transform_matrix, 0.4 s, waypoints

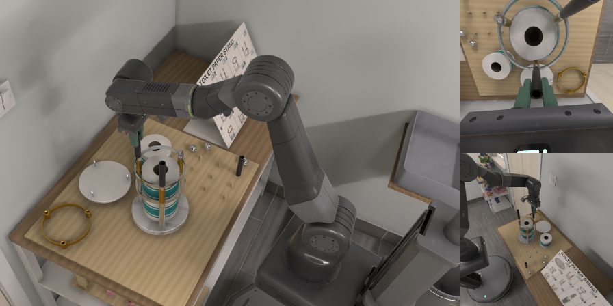R 628 65 1074, 1 0 -100, -21 98 0, 17. Base. Camera 39 702 2066, 27 -58 -76, -83 -54 11
matrix: -0.977 -0.212 0.009 0.628 -0.212 0.977 0.002 0.065 -0.009 0.000 -1.000 1.074; gripper: 0.017
base: 0.000 0.000 0.000

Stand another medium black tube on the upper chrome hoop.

matrix: -0.977 -0.212 0.007 0.628 -0.212 0.977 0.001 0.065 -0.007 0.000 -1.000 1.075; gripper: 0.036
